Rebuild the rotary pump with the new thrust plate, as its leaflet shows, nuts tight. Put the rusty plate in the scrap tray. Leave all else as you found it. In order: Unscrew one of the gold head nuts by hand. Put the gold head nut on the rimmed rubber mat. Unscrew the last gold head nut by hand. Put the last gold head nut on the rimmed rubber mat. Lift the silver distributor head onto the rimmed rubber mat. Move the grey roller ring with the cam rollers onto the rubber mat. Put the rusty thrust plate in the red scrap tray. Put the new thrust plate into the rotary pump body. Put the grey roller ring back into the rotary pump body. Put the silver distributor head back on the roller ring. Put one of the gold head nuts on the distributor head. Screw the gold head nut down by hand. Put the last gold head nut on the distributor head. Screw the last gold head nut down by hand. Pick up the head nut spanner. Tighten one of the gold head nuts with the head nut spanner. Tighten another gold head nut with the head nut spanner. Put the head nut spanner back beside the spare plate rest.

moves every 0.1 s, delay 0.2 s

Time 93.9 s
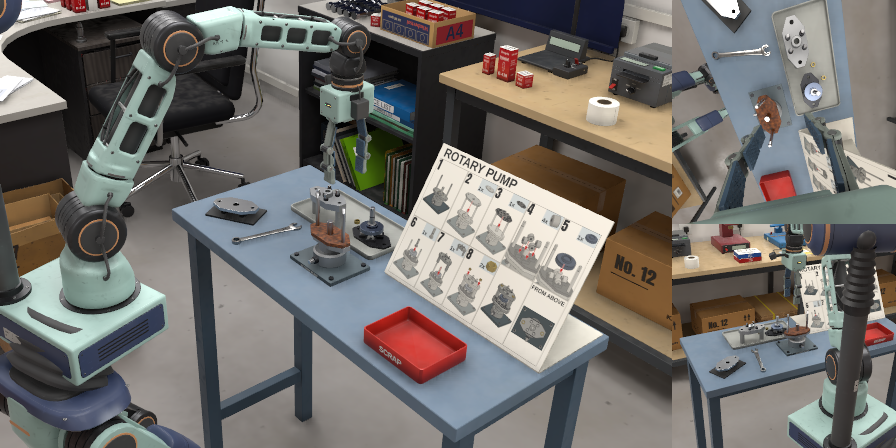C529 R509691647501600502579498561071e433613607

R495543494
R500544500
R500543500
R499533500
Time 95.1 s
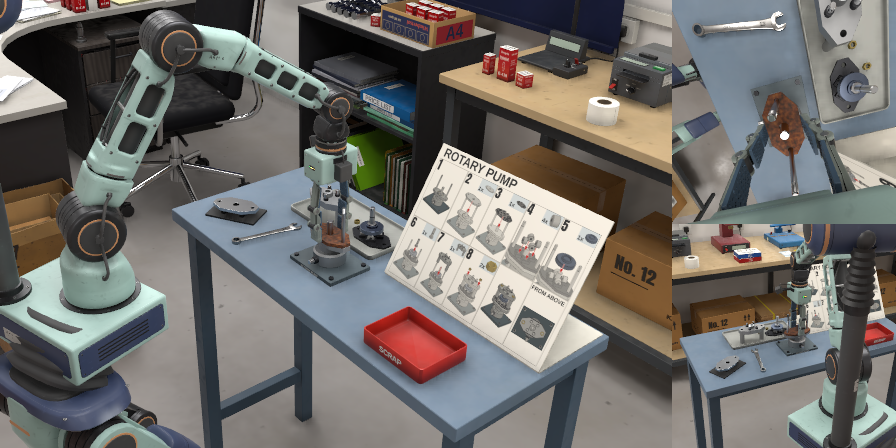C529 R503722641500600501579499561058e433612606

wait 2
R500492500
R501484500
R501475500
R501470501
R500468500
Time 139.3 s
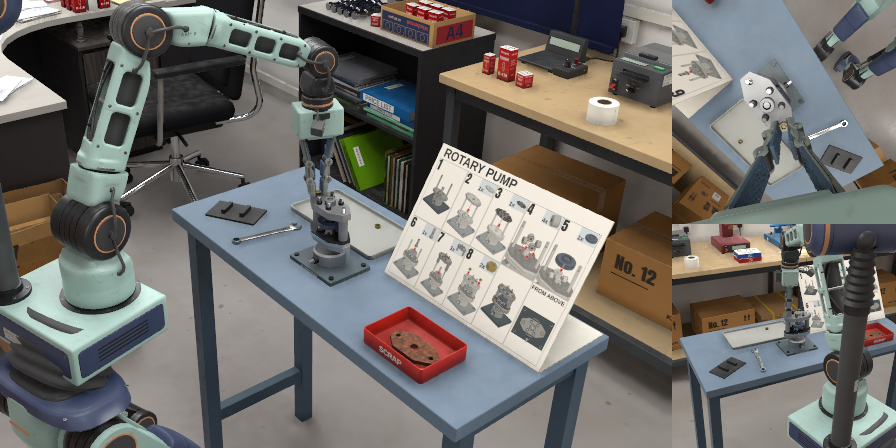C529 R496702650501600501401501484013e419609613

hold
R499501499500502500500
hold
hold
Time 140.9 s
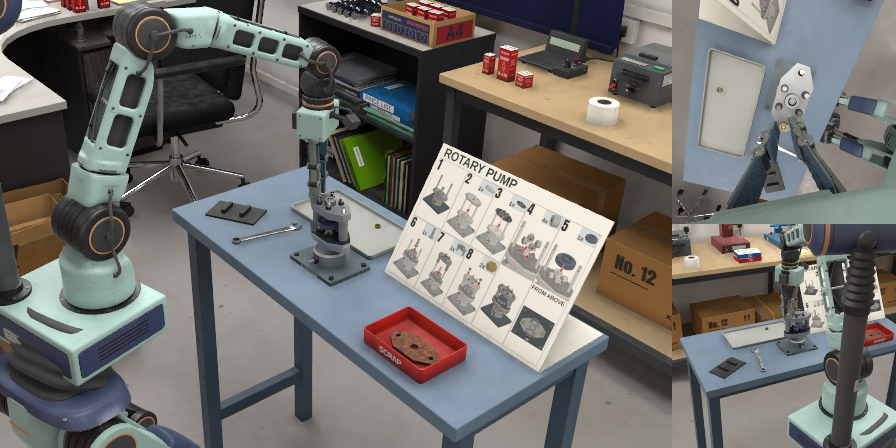C529 R496702650500600501477501403020e421609610

R500500499500442500500
R500500500501442500500
R500500500501443500500
R500500500500442500500
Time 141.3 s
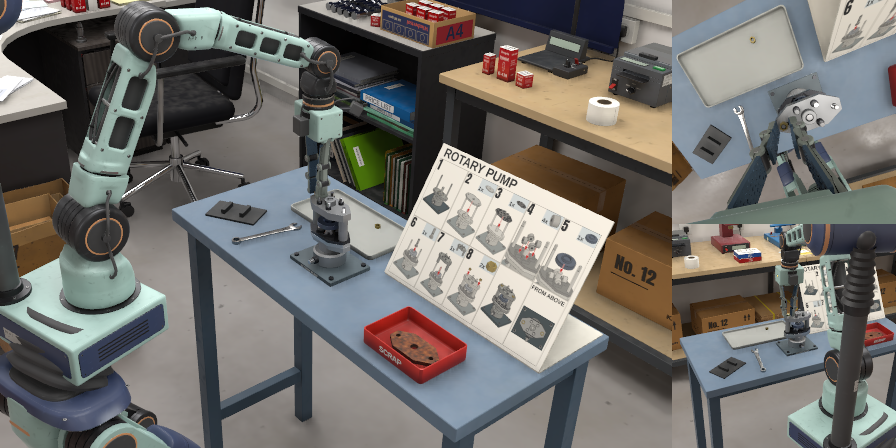C529 R496702650500600501561500420020e423608608

R500500500500442500500
R500501500500443500500
R500501499500442499500
R500500500500442499500
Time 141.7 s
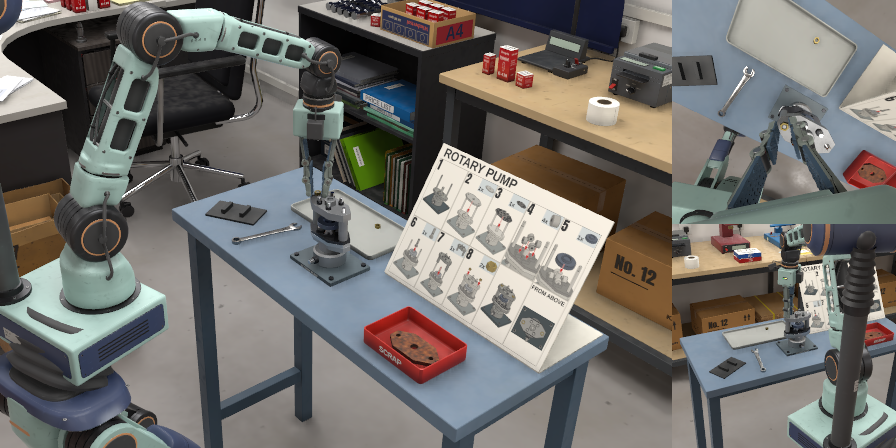C529 R496702650500600501600500496020e424608605

R500499500500442500500
R500500500500442500500
R500501500500443500500
R500500500500442500500
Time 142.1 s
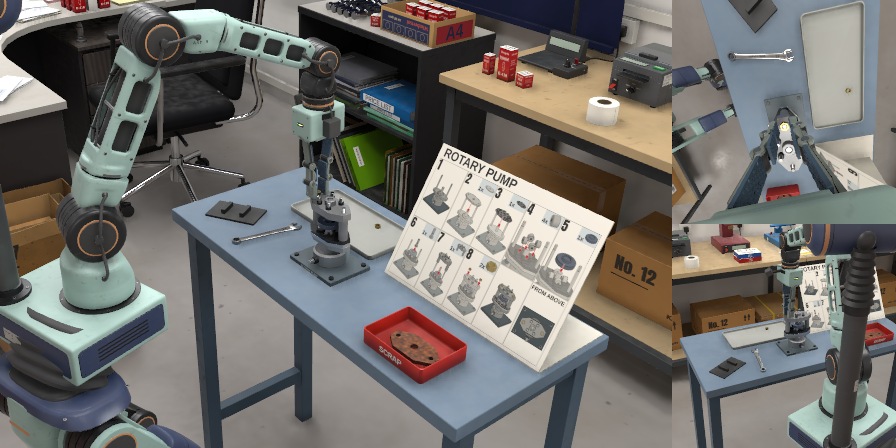C529 R496702650500600500567500575020e426608603

R500500500501442500500
R500500500501447500487
R500500500500468500500
R500500500500495500500
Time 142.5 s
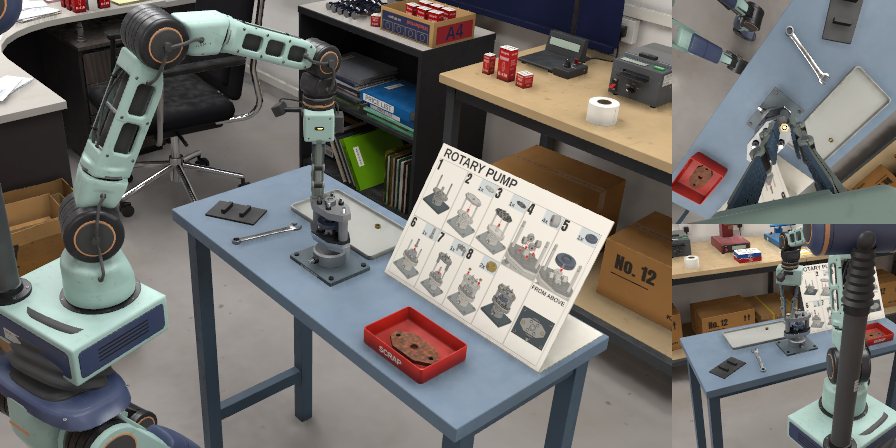C529 R496702649500600501485499599020e427608600

R500500499500524500500
R500500499500547500500
R500500499499556500500
R500500499499558500500
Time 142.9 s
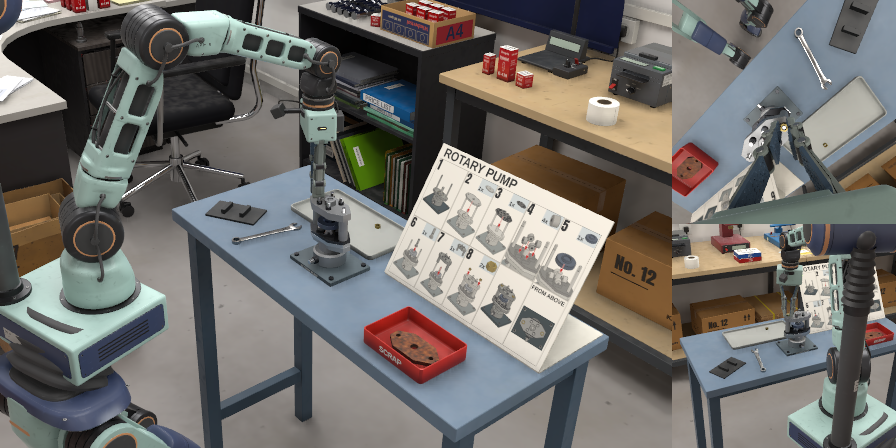C529 R496702650500600501493499600013e428608600

R500500499500558500500
R500500499500557501500
R500500499500558501500
R500500499499558501500
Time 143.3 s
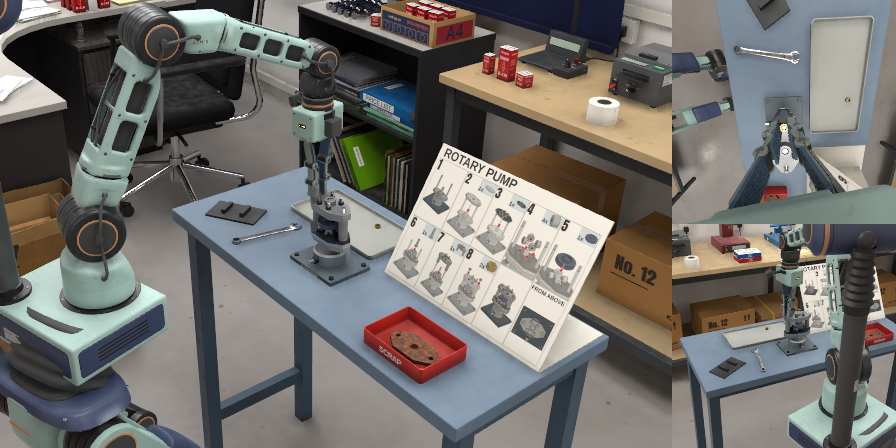C529 R496702650501600501572499569013e426608602

R500500499499557500500
R500500499499558500500
R499500499500558501500
R499500499500558501500
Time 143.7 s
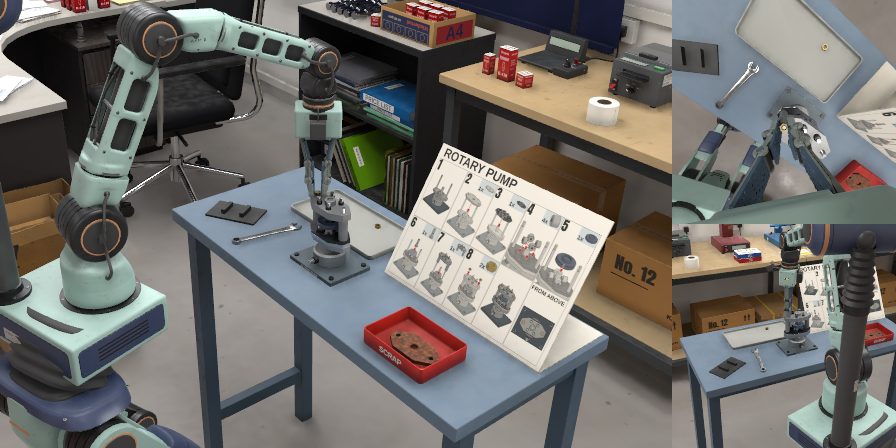C529 R496702650500600501599500488013e425608605

R499500499499558501500
R499500499499557501500
R499500499500557500500
R499500499500558500500
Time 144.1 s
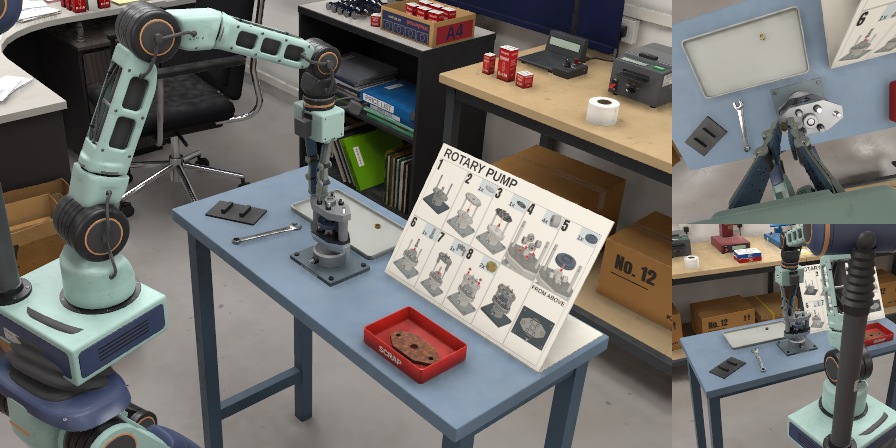C529 R496702650500600501554501416013e423608607

R499500499500559501500
R499500500500558501500
R499500500499557500500
R499500500499557500500
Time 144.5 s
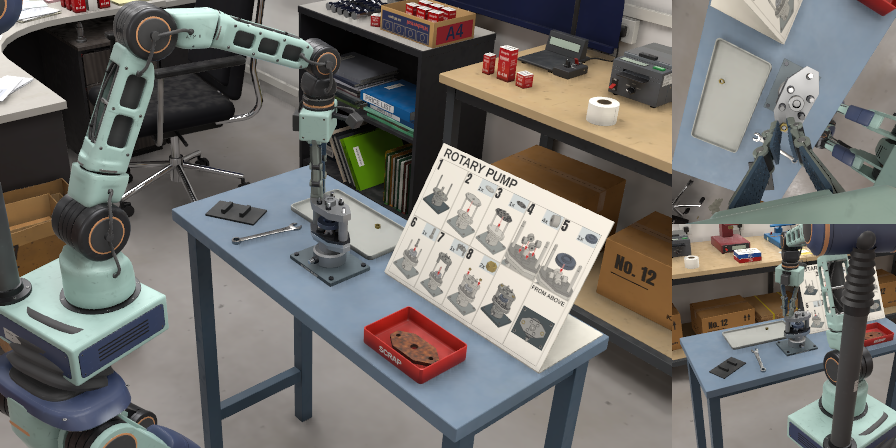C529 R496702650500600501469501405013e422608609

R499500500500558501500
R499500500500558500500
R499500500500557500500
R499500500500553500500
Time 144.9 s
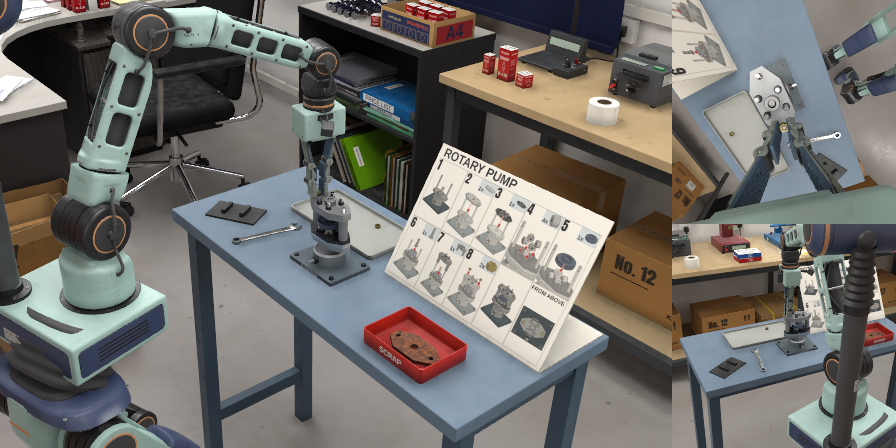C529 R496702650500600501407500464013e420609612

R500500500500533500500
hold
hold
R500499500500500500500
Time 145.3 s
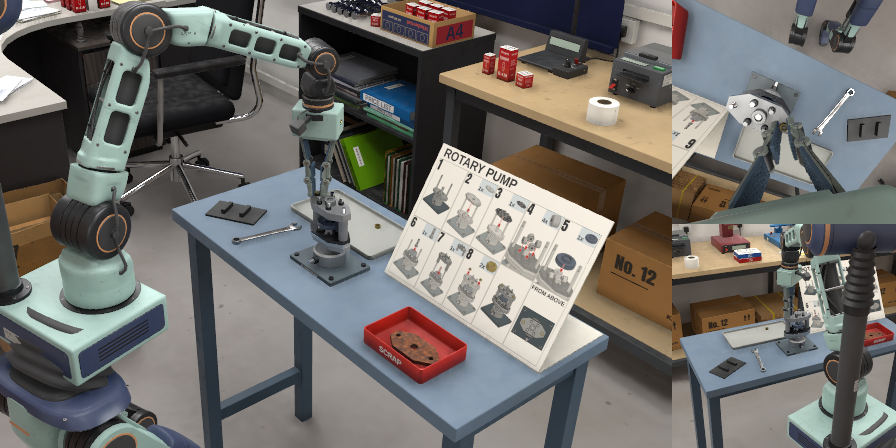C529 R496702650500600501403500525013e419609615

R500500500500500500510
R500500500500499500507
R500500500500494500500
R500500500500474500500
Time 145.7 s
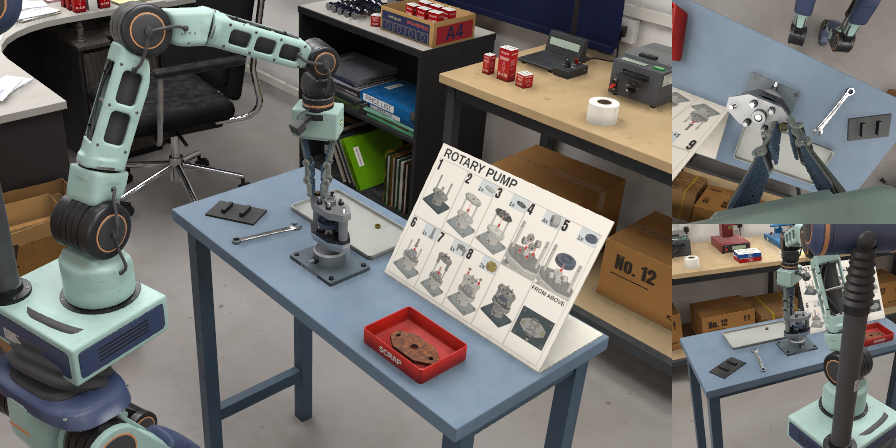C529 R496702650500600501403500525019e419609615

R500500500500453500500
R500500500500445500500
R500500500500443500500
R500500500500442500500
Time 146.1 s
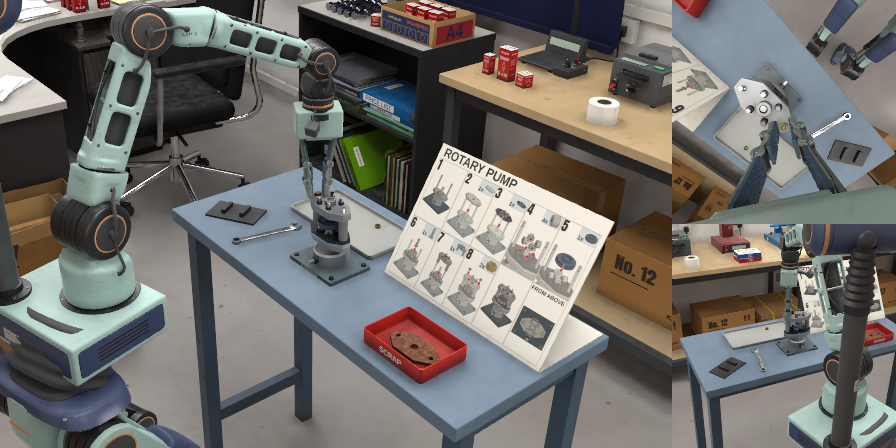C529 R496702650500600501403500476020e420609614

R500500499500442500500
R500500500500442500500
R500500500500442500500
R500500500500442500500
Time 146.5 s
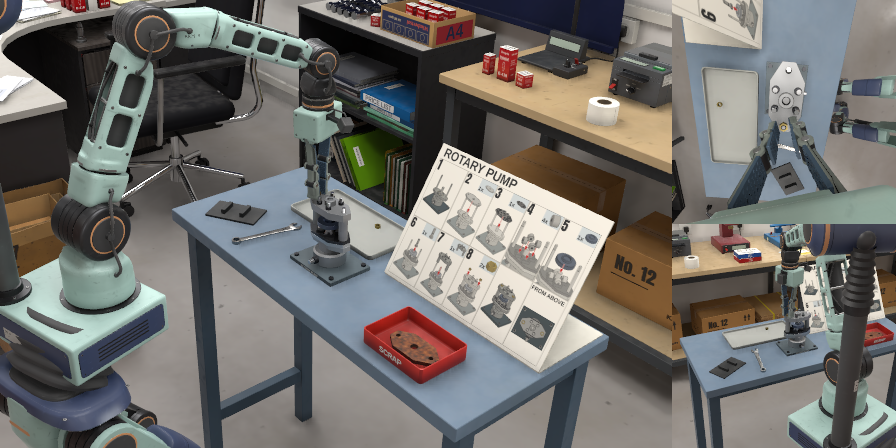C529 R496702650500600501456501410020e421609611

R500500500500442500500
R500500500500442500500
R500500500500442500500
R500500500500443500500
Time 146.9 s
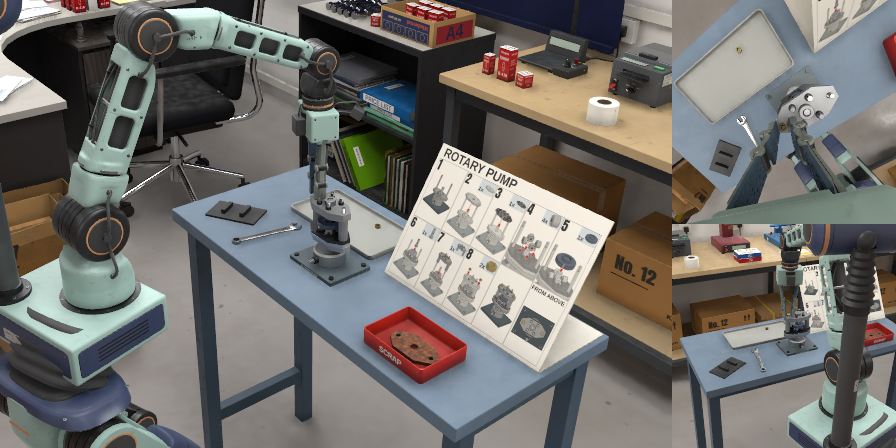C529 R496702650500600501542500409020e423608608

R500500500500442500500
R500500500500443500500
R500500499500442500500
R500500499500443500500
